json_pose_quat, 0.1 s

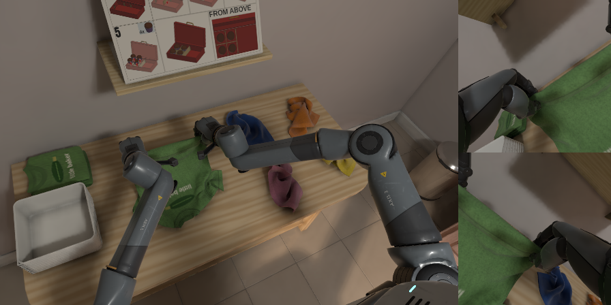R 747 -51 933, 24 1 -97, 97 3 24, 0, tips 16 42 122, 24 58 124, 6 60 124, -13 53 121. L 752 165 942, 25 -1 -97, -97 0 -25, 1, tips 18 -42 122, 25 -59 125, 6 -58 124, -13 -53 121. Base. Camera 175 228 1757, 48 -33 -81, -45 -89 10
{"right": {"position": [0.747, -0.051, 0.933], "rotation": [0.083, 0.693, 0.711, 0.085], "gripper": 0.000, "thumb": [0.016, 0.042, 0.122], "index": [0.024, 0.058, 0.124], "middle": [0.006, 0.060, 0.124], "ring": [-0.013, 0.053, 0.121]}, "left": {"position": [0.752, 0.165, 0.942], "rotation": [0.087, -0.702, 0.701, -0.092], "gripper": 0.001, "thumb": [0.018, -0.042, 0.122], "index": [0.025, -0.059, 0.125], "middle": [0.006, -0.058, 0.124], "ring": [-0.013, -0.053, 0.121]}, "base": [0.000, 0.000, 0.000]}

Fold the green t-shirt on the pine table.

{"right": {"position": [0.745, -0.051, 0.952], "rotation": [0.083, 0.693, 0.711, 0.084], "thumb": [0.022, 0.072, 0.105], "index": [0.022, 0.038, 0.115], "middle": [0.006, 0.049, 0.120]}, "left": {"position": [0.750, 0.164, 0.961], "gripper": 0.000, "thumb": [0.022, -0.072, 0.106], "index": [0.023, -0.037, 0.116], "middle": [0.006, -0.047, 0.119]}}
